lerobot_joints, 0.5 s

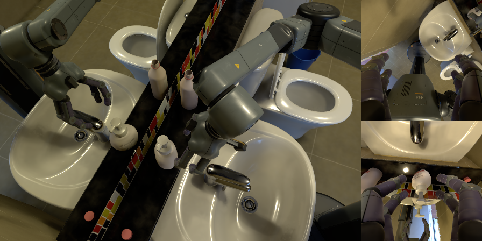R joints 6 72 4 117 -121 98 150, 544 -423 166, 27 -24 -93, 62 79 -2, 70, tips 22 -45 176, 22 45 176, -22 45 176, -22 -45 176. L joints 160 23 -102 105 156 -93 166, 367 -52 523, 0 0 -100, 0 -100 0, 151, tips 22 88 176, 22 -88 176, -22 -88 176, -22 88 176. Torso joints 813. Camera 647 -156 856, -14 -46 -88, -93 37 -4
{"right_j1.pos": 6.1, "right_j2.pos": 72.0, "right_j3.pos": 3.7, "right_j4.pos": 117.0, "right_j5.pos": -121.4, "right_j6.pos": 97.6, "right_j7.pos": 149.5, "right_grip.pos": 46, "right_thumb_x.pos": 21.9, "right_thumb_y.pos": -44.7, "right_thumb_z.pos": 175.8, "right_index_x.pos": 22.1, "right_index_y.pos": 44.7, "right_index_z.pos": 175.8, "right_middle_x.pos": -22.1, "right_middle_y.pos": 44.9, "right_middle_z.pos": 175.7, "right_ring_x.pos": -22.1, "right_ring_y.pos": -45.2, "right_ring_z.pos": 176.0, "left_j1.pos": 160.5, "left_j2.pos": 22.5, "left_j3.pos": -102.3, "left_j4.pos": 105.0, "left_j5.pos": 156.3, "left_j6.pos": -92.7, "left_j7.pos": 166.4, "left_grip.pos": 100, "left_thumb_x.pos": 22.1, "left_thumb_y.pos": 87.6, "left_thumb_z.pos": 175.9, "left_index_x.pos": 22.1, "left_index_y.pos": -87.6, "left_index_z.pos": 175.9, "left_middle_x.pos": -22.1, "left_middle_y.pos": -87.6, "left_middle_z.pos": 175.9, "left_ring_x.pos": -22.1, "left_ring_y.pos": 87.7, "left_ring_z.pos": 175.9, "t1.pos": 813.0}

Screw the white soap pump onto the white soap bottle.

{"right_j1.pos": 4.6, "right_j2.pos": 72.7, "right_j3.pos": 8.6, "right_j4.pos": 124.5, "right_j5.pos": -117.6, "right_j6.pos": 103.7, "right_j7.pos": 154.6, "right_grip.pos": 47, "right_thumb_x.pos": 21.8, "right_thumb_y.pos": -45.3, "right_thumb_z.pos": 175.9, "right_index_x.pos": 22.1, "right_index_y.pos": 44.8, "right_index_z.pos": 175.7, "right_middle_x.pos": -22.1, "right_middle_y.pos": 45.0, "right_middle_z.pos": 175.6, "right_ring_x.pos": -22.1, "right_ring_y.pos": -44.9, "right_ring_z.pos": 175.5, "left_j1.pos": 160.5, "left_j2.pos": 22.4, "left_j3.pos": -102.3, "left_j4.pos": 104.8, "left_j5.pos": 156.2, "left_j6.pos": -92.8, "left_j7.pos": 166.4, "left_grip.pos": 100, "left_thumb_x.pos": 22.1, "left_thumb_y.pos": 87.6, "left_thumb_z.pos": 175.9, "left_index_x.pos": 22.1, "left_index_y.pos": -87.6, "left_index_z.pos": 175.9, "left_middle_x.pos": -22.1, "left_middle_y.pos": -87.6, "left_middle_z.pos": 175.9, "left_ring_x.pos": -22.1, "left_ring_y.pos": 87.7, "left_ring_z.pos": 175.9, "t1.pos": 811.9}
